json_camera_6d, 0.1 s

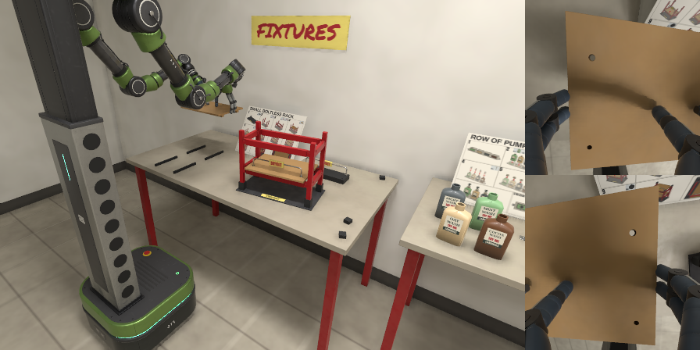R -211 -374 1706, -10 83 54, 80 39 -46, 101, tips 0 -59 146, 12 59 146, -12 59 146. L -364 -425 1803, 13 91 40, 80 14 -58, 101, tips 0 59 145, 12 -59 146, -12 -59 146. Base. Camera 1477, 1 -90 -44
{"right": {"position": [-0.211, -0.374, 1.706], "rotation": [0.593, -0.391, 0.704, 0.800, 0.391, -0.456], "gripper": 0.101, "thumb": [0.000, -0.059, 0.146], "index": [0.012, 0.059, 0.146], "middle": [-0.012, 0.059, 0.146]}, "left": {"position": [-0.364, -0.425, 1.803], "rotation": [0.584, -0.395, 0.709, 0.801, 0.138, -0.583], "gripper": 0.101, "thumb": [0.000, 0.059, 0.145], "index": [0.012, -0.059, 0.146], "middle": [-0.012, -0.059, 0.146]}, "base": [0.000, 0.000, 0.000]}

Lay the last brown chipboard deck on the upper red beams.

{"right": {"position": [-0.180, -0.417, 1.712], "rotation": [0.590, -0.394, 0.704, 0.801, 0.396, -0.450], "gripper": 0.086, "thumb": [0.000, -0.059, 0.146], "index": [0.012, 0.039, 0.147], "middle": [-0.012, 0.040, 0.147]}, "left": {"position": [-0.324, -0.465, 1.804], "rotation": [0.586, -0.400, 0.704, 0.797, 0.129, -0.590], "gripper": 0.086, "thumb": [0.000, 0.059, 0.145], "index": [0.012, -0.041, 0.147], "middle": [-0.012, -0.041, 0.147]}, "base": [0.000, 0.000, 0.000]}
